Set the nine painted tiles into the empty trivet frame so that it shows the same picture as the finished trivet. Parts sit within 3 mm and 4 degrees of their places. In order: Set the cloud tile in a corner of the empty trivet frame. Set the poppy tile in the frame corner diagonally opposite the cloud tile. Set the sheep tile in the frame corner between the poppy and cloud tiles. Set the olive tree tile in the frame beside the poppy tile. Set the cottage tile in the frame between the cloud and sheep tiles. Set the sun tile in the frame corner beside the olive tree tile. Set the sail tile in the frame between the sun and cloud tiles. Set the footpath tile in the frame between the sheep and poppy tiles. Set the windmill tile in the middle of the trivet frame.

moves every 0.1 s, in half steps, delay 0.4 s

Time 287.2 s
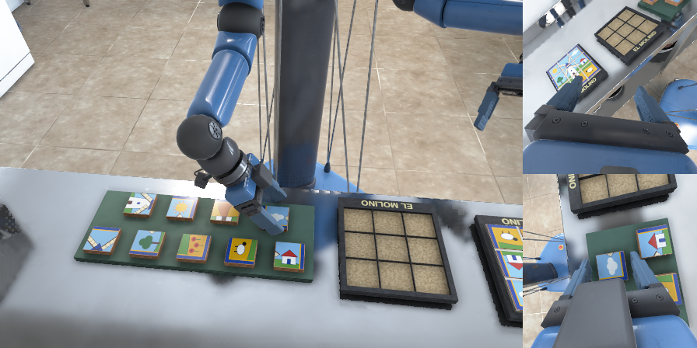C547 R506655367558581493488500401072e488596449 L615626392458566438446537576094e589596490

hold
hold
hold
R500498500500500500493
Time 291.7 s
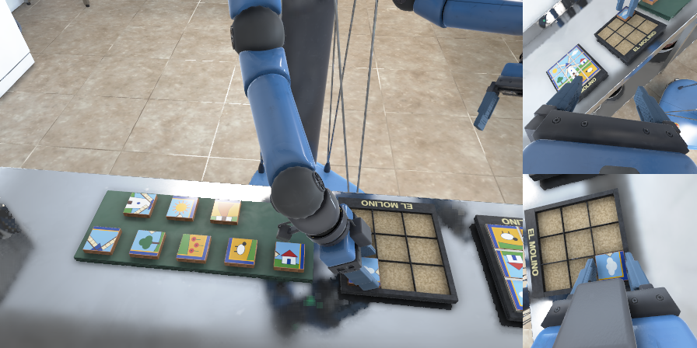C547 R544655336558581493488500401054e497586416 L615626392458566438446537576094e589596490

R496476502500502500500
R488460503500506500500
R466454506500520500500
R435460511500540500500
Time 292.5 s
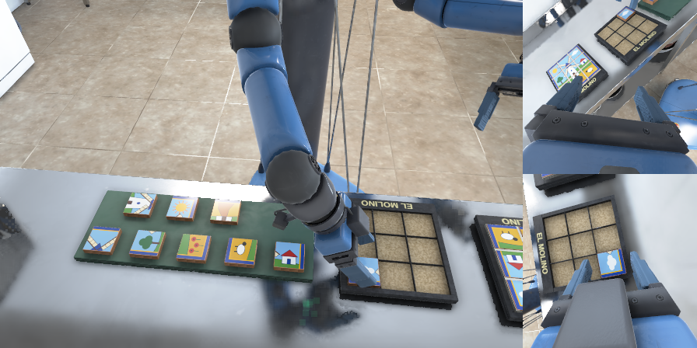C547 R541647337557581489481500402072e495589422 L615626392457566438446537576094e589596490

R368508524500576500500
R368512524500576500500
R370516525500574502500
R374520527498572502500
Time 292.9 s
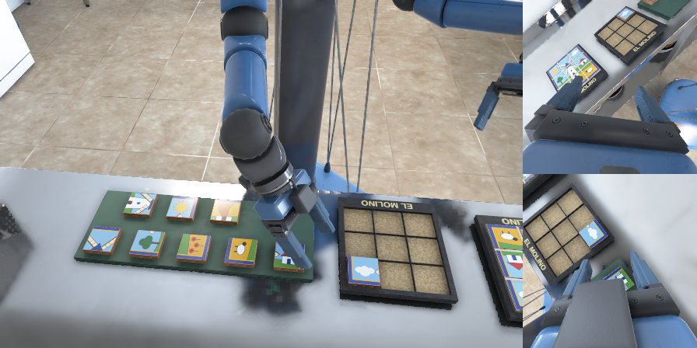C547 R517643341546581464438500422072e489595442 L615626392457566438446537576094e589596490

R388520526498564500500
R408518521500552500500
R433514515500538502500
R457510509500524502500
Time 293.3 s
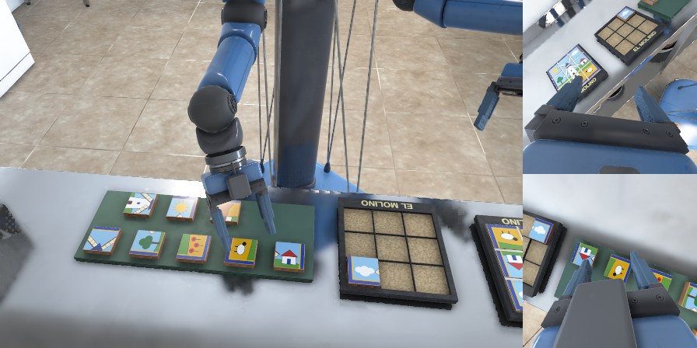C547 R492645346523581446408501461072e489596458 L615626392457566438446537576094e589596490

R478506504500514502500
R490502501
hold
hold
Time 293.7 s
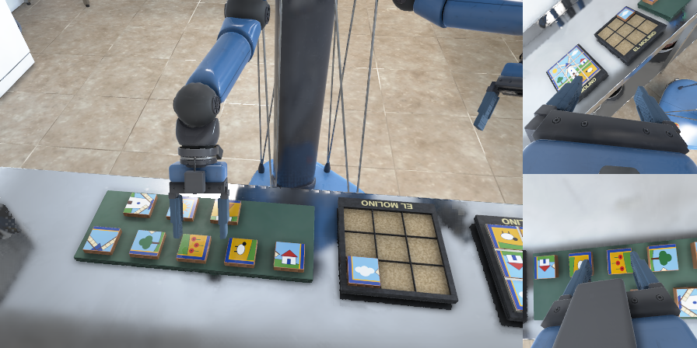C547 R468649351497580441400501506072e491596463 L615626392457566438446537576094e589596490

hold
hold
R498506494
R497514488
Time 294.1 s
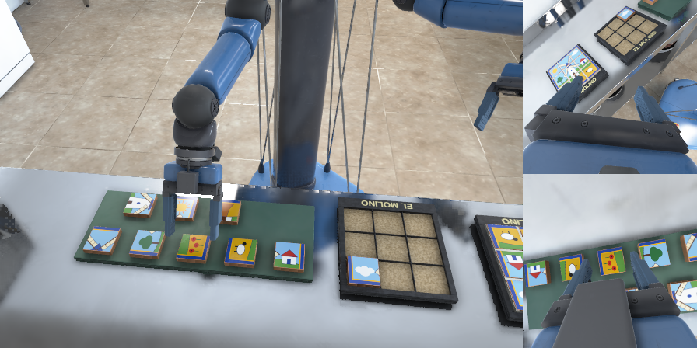C547 R465650352493580441401500512072e491596463 L615626392457566438446537576094e589596490

R499520486
R499522488
R499518492
R500512496500500498494
R500506498
R500504500
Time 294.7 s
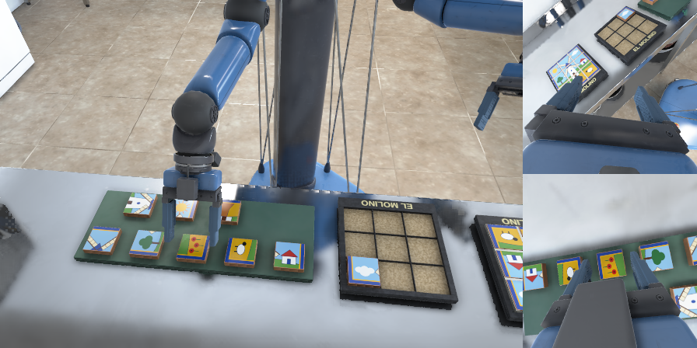C547 R465652350493580441401500512072e490596461 L615626392457566438446537576094e589596490

hold
hold
R500500500500500500482
hold
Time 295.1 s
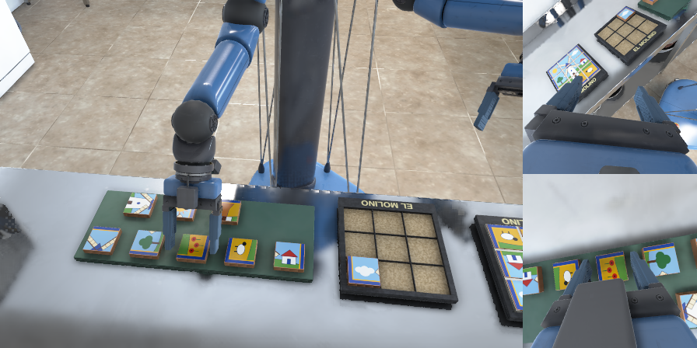C547 R465655348493580441401501512072e490596459 L615626392458566438446537576094e589596490

hold
hold
R500500502500500500493
hold
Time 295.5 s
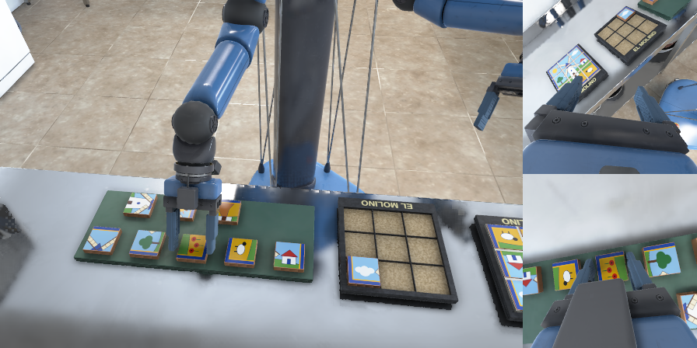C547 R465656348493580441401501512060e490596459 L615626392458566438446537576094e589596490

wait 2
R500492500
R500482500
R508464501500496500500
R524450502500490500500
R558452504500478500500
R592462507500464500500
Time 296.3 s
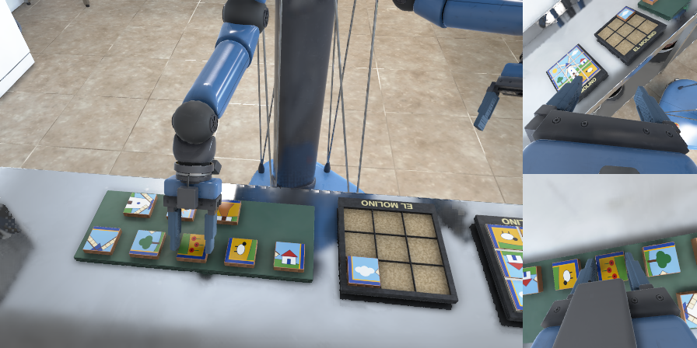C547 R465655348493581441401501512054e490596459 L615626392457566438446537576094e589596490

R620476511500452500500
R637490514500446500500
R643498514500442500500
R645498515500440498500
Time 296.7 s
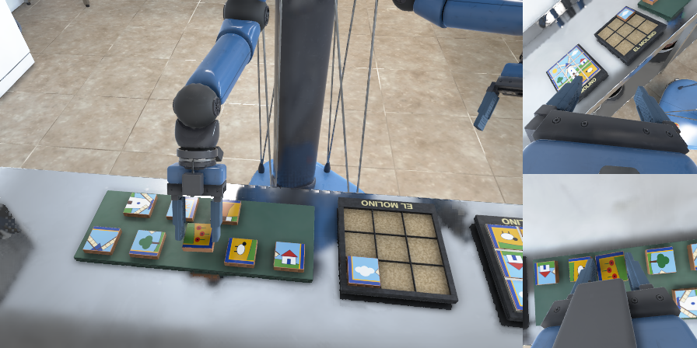C547 R471647349498581441400500504054e490596461 L615626392458566438446537576094e589596490

R645498515500442498500
R645500517500442498500
R645504519500442498500
R643506518500442498500
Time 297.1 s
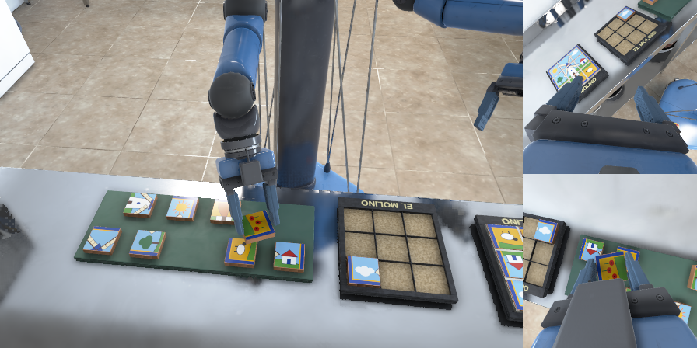C547 R500643352520581445406499465054e490596464 L615626392458566438446537576094e589596490

R641510520500442498500
R639514520500442498500
R629518519500446500500
R615518516500452500500
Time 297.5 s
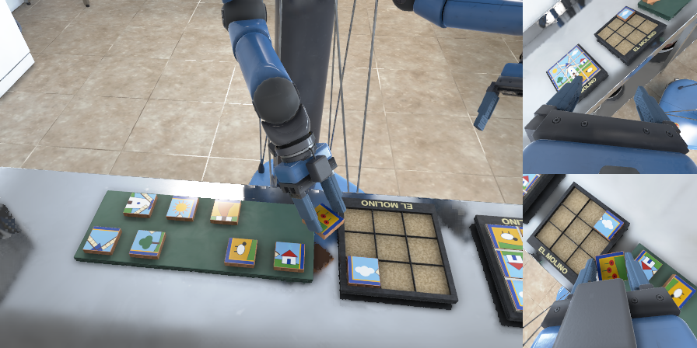C547 R531644355542581458430500429054e489596458 L615626392458566438446537576094e589596490

R591514513500462498500
R566510509500472498500
R540506507500484500500
R520502503500492500500
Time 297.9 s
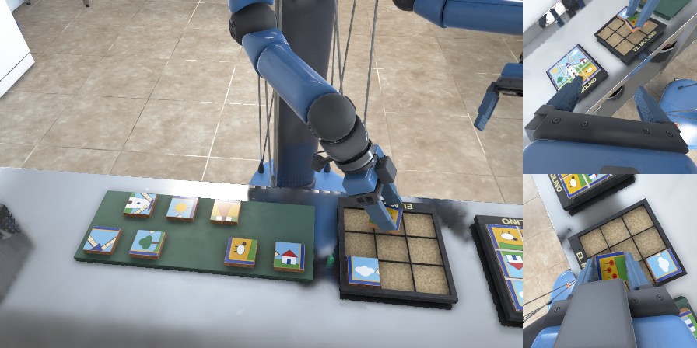C547 R561647360555581479465500406054e495595444 L615626392458566438446537576094e589596490

hold
R502500500
hold
hold
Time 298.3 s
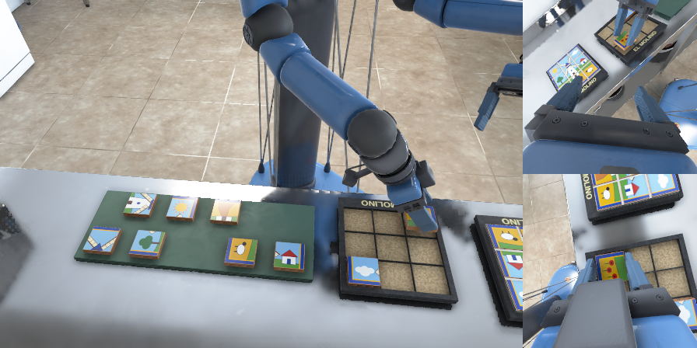C547 R576650362559581492487500401054e502592435 L615626392458566438446537576094e589596490

hold
R498506502
R498512502
R498516502
R500516500
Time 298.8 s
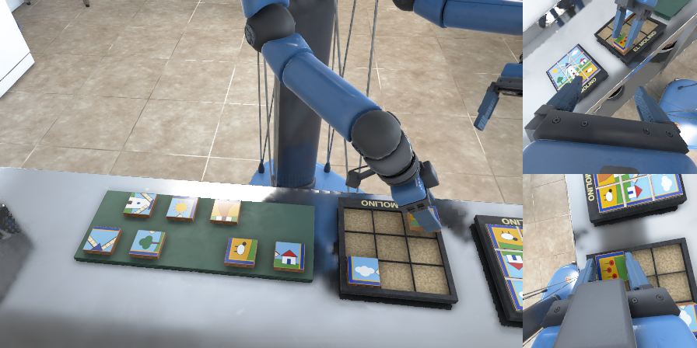C547 R577650362559581493488500401054e503592435 L615626392457566438446537576094e589596490

R500514500
R500510500
hold
R500502500
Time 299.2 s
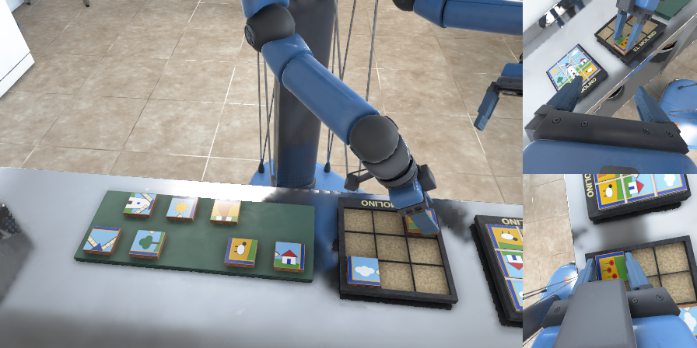C547 R577653362559581493488500401054e503592435 L615626392458566438446537576094e589596490

hold
hold
R500502500500500500510
R500502500500500500508
hold
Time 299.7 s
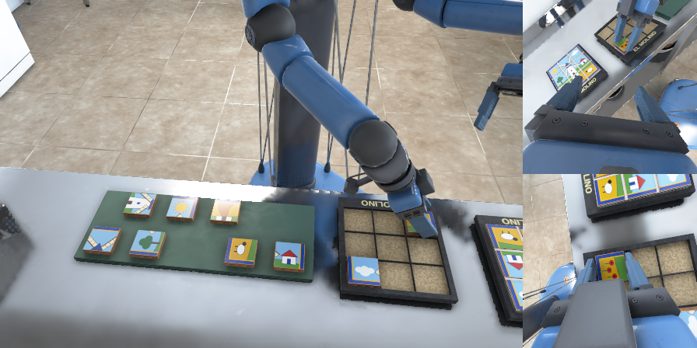C547 R577655362559580493488500401054e503592434 L615626392458566438446537576094e589596490

hold
R500498500
hold
R500496500500500500510
R500490500
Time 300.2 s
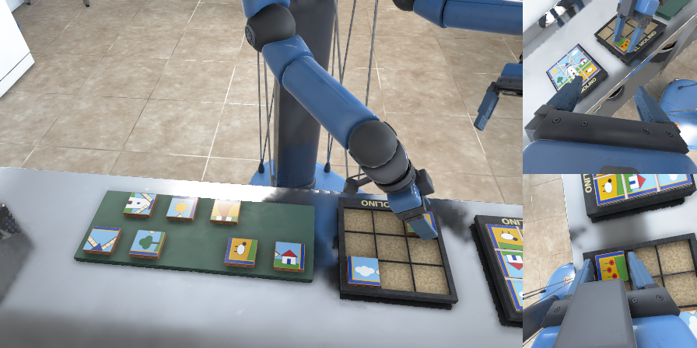C547 R577655362559581493488500401064e503592434 L615626392457566438446537576094e589596490

R496476500
R488460499
R466454496
R434460491
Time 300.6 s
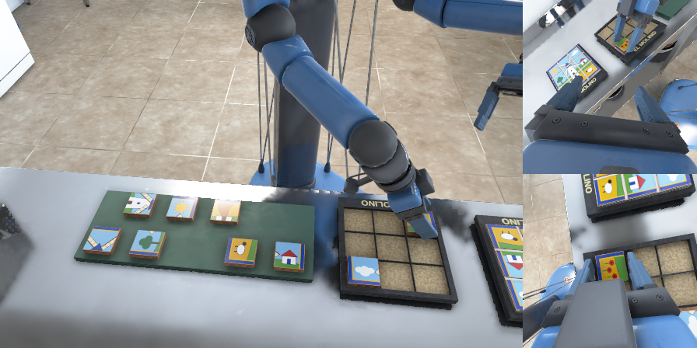C547 R577655362559580493488500401062e503592434 L615626392457566438446537576094e589596490

R407472485
R387488482500500502500
R377496481
R375500481
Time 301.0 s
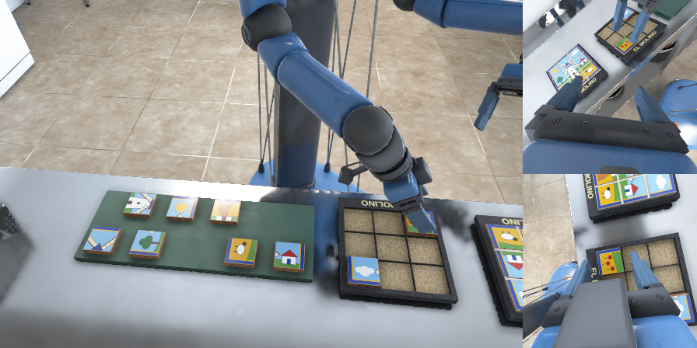C547 R572646361559581493488500401072e501593436 L615626392457566438446537576094e589596490

R373502481
R373504481500498502500
R375508481
R375512479
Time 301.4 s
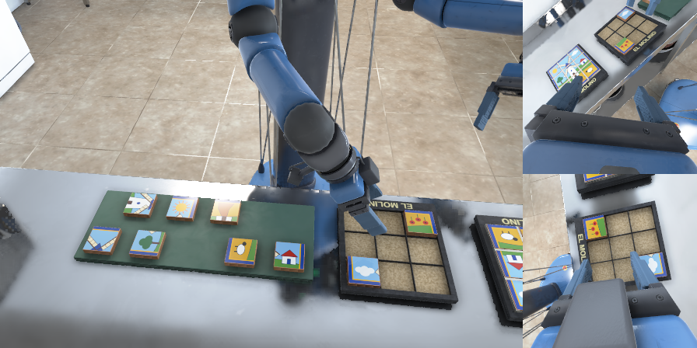C547 R550643358558581493488500401072e494594440 L615626392457566438446537576094e589596490

R377516479502500502500
R381520481
R395520482500500504500
R415518486
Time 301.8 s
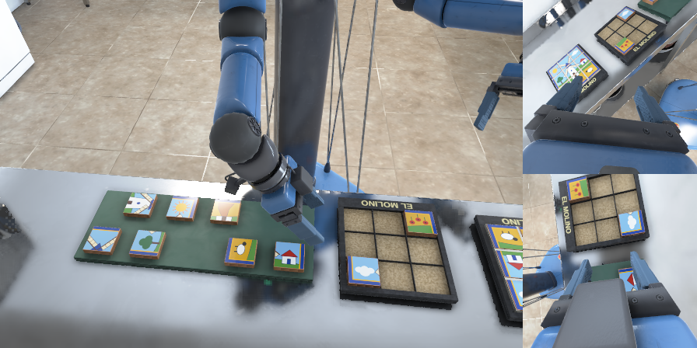C547 R522644354558581493489500401072e489594438 L615626392457566438446537576094e589596490

R438512491
R460508495
R480504497
R492502497
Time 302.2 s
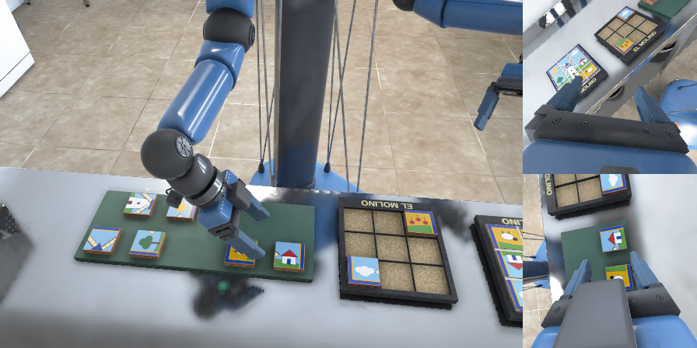C547 R495648350557582493489500401072e483592431 L615626392457566438446537576094e589596490

hold
hold
hold
hold
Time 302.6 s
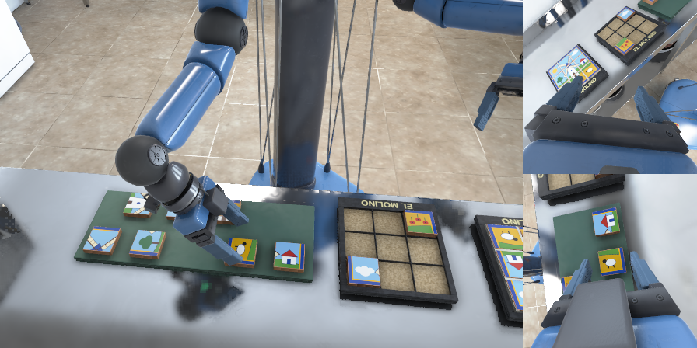C547 R487650348557582493489500401072e479590427 L615626392457566438446537576094e589596490

R506506500
R512514499
R514520499
R512520499
R508518499
R504514498500502500494
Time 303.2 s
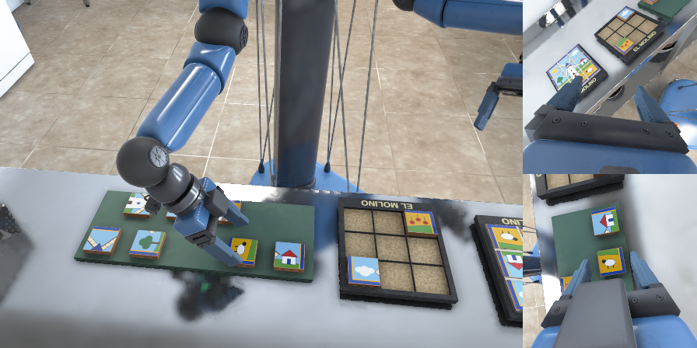C547 R488651348557582493488500401072e479590427 L615626392458566438446537576094e589596490

hold
R500502500500500500500
hold
R500500500500500500482
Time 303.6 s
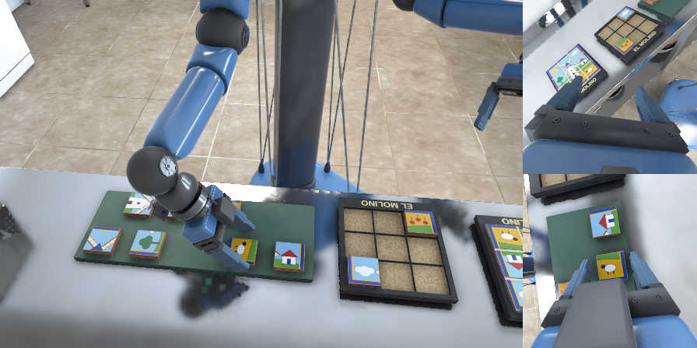C547 R490655348557582493488500401072e480590427 L615626392457566438446537576094e589596490

hold
hold
hold
R500500500500500500493
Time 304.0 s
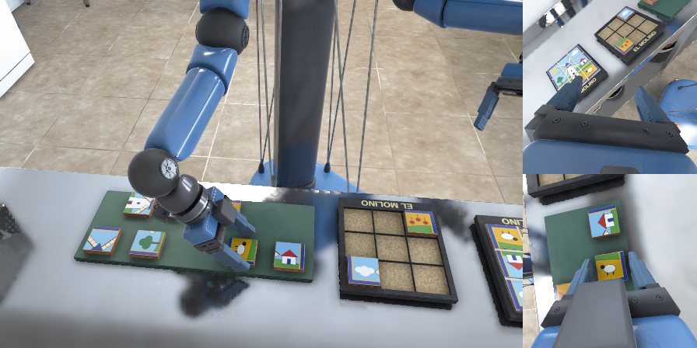C547 R490656348557582493488500401060e480590426 L615626392458566438446537576094e589596490

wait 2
R500492500
R500482502
R506464502500504500500
R516452503500512500500
R541454509500530500500
R567462515500550500500
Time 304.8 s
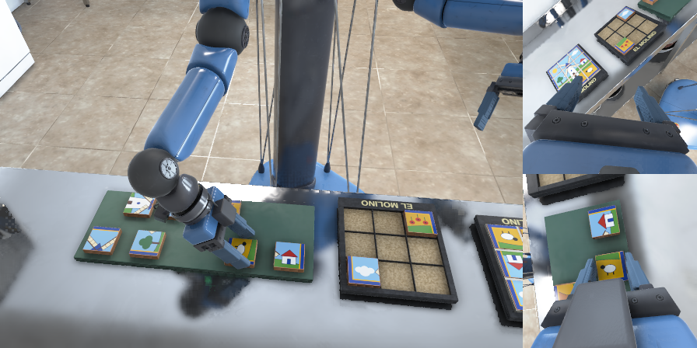C547 R490655348557582493488500401054e480590426 L615626392458566438446537576094e589596490

R585478522500566500500
R593490523498574498500
R589498523498572498500
R579502522500566498500
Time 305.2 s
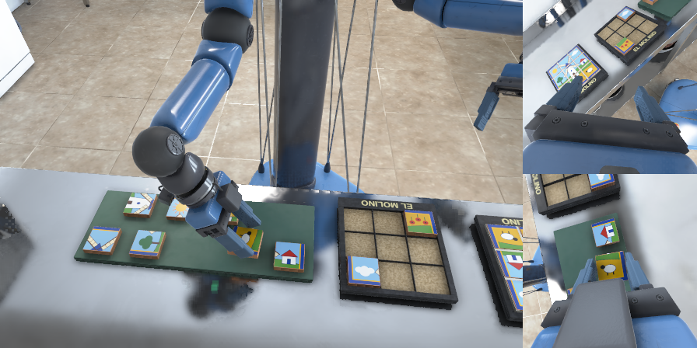C547 R493648348555582489480500402054e483593434 L615626392458566438446537576094e589596490

R571508519500560498500
R567512519500558498500
R565512519500556498500
R563514521500554500500
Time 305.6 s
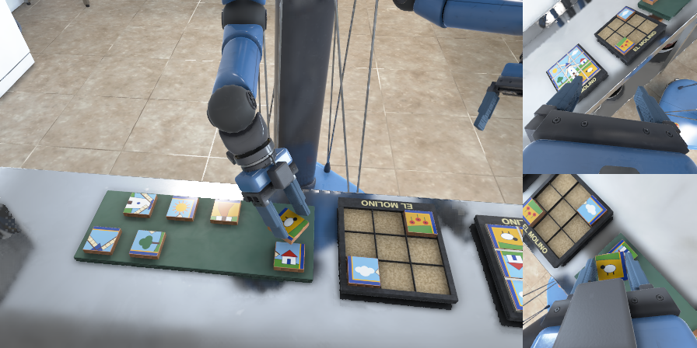C547 R511644353543583463435500424054e489596456 L615626392457566438446537576094e589596490

R563514521500554500500
R561514520500552498500
R551512518500544498500
R537510513500534500500
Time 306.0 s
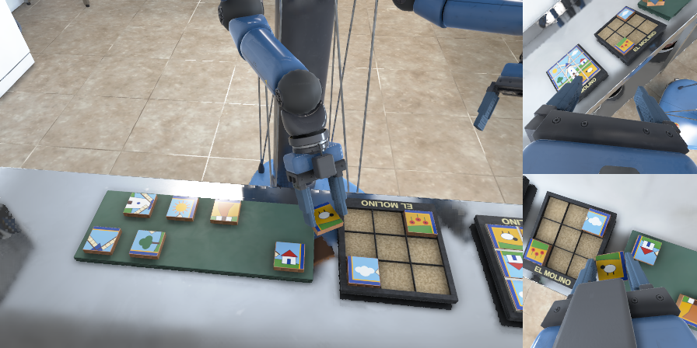C547 R529646358520582447406500465054e487596463 L615626392458566438446537576094e589596490

R522506508500520500500
R510502505500510498500
hold
hold
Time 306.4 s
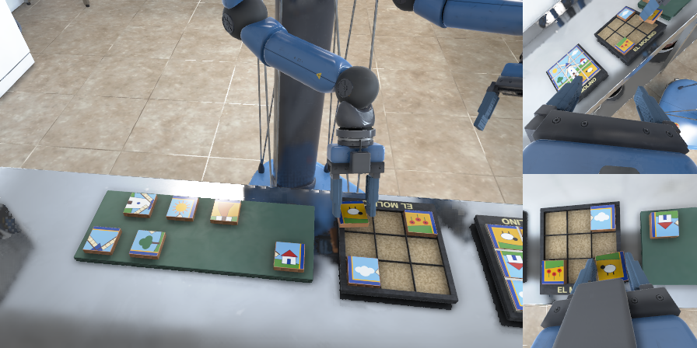C547 R541649362501582443400500498054e490596456 L615626392458566438446537576094e589596490

hold
hold
hold
R500506500
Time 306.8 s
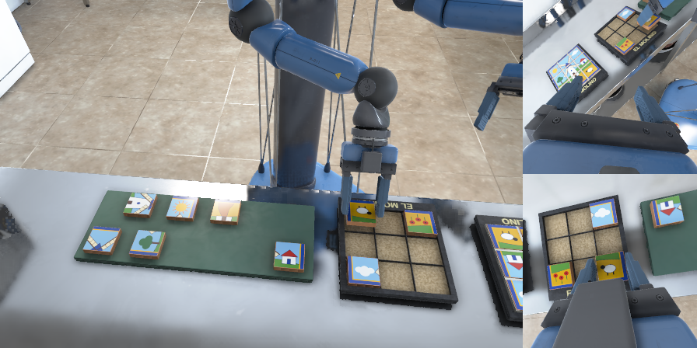C547 R545650363493582443401500512054e493596454 L615626392457566438446537576094e589596490

R498512500
R500514498
R500516498
R500514500
R500510502
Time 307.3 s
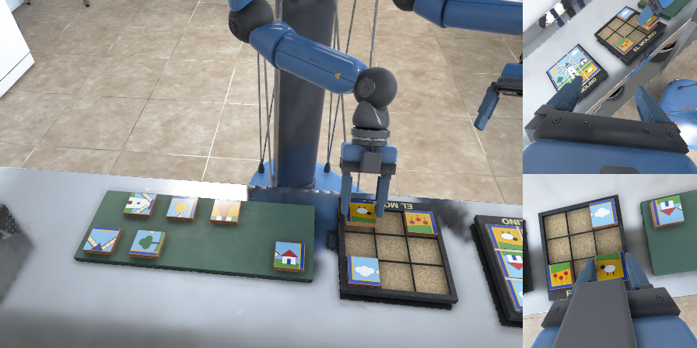C547 R545651363493582443401500512054e493596454 L615626392457566438446537576094e589596490

R500506502
R500506500
hold
hold
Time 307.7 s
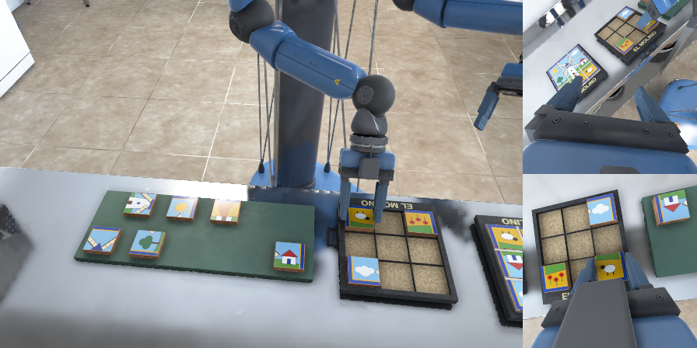C547 R545654363493582443401500512054e493596453 L615626392458566438446537576094e589596490

hold
R500500500
hold
hold
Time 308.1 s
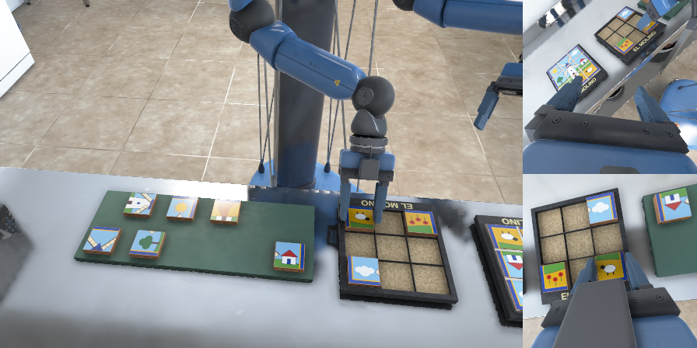C547 R545655363494582443401500512054e493596453 L615626392458566438446537576094e589596490

hold
R500500500500500500510
R500500500500500500508
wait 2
R500500500500500500508
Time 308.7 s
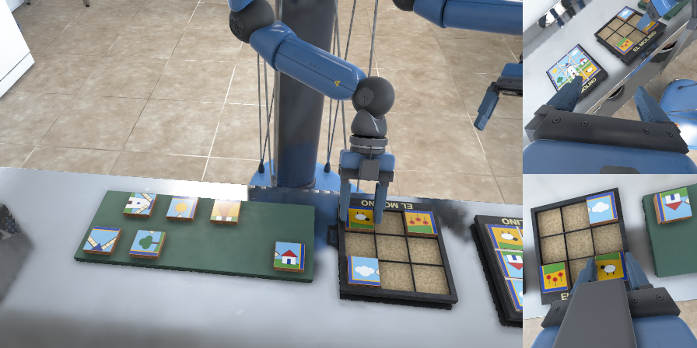C547 R545655363494582443401500512054e493596453 L615626392457566438446537576094e589596490

R500494500
R498488500
R490472499500504500500
R480456497500508500500
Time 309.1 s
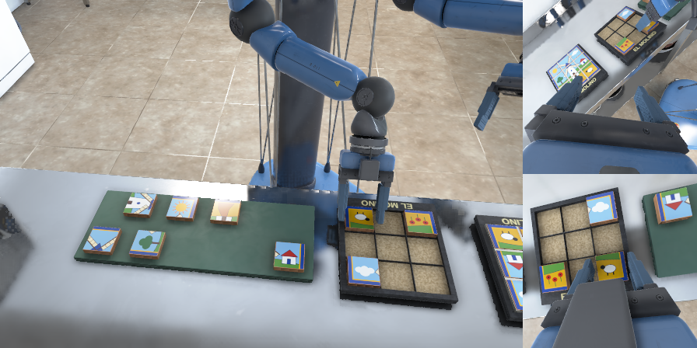C547 R545655363494582443401500512062e493596453 L615626392457566438446537576094e589596490

R450456492500522500500
R415464490500538502500
R385476486498550502500
R365488484498558502500
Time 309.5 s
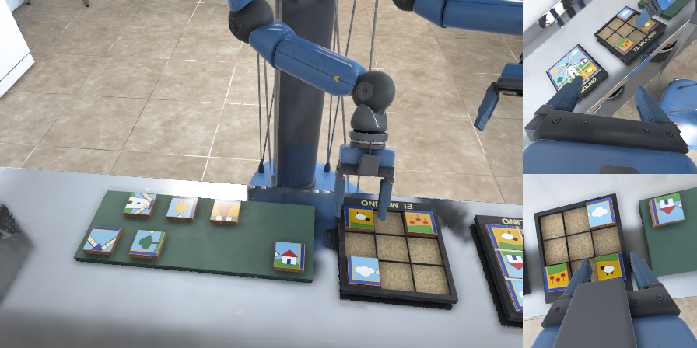C547 R543650363492582443401500514072e493596454 L615626392457566438446537576094e589596490

R357496486498562502500
R357500486498564502500
R357502488498564502500
R357502488500564502500
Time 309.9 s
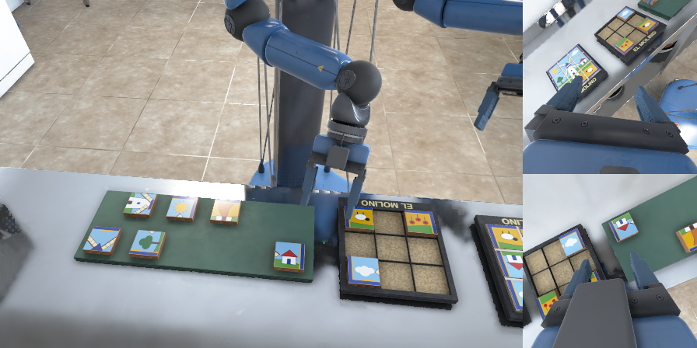C547 R523644360475582448410500543072e491596455 L615626392457566438446537576094e589596490

R356506490500564502500
R359512488500564504500
R365516488500560504500
R374518491500558502500
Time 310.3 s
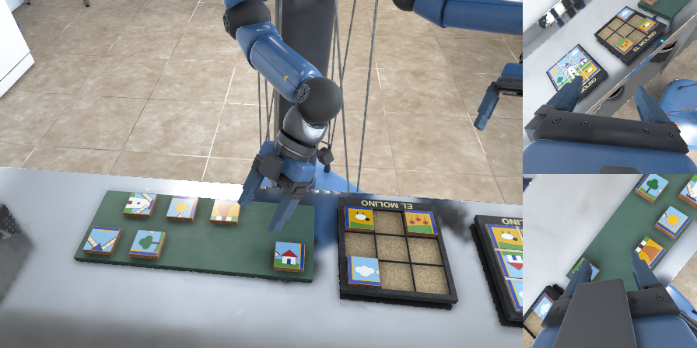C547 R492644357454581464440501580072e491596454 L615626392457566438446537576094e589596490

R392516492500550502500
R414514494500540502500
R442510496500528502500
R466506498500516502500
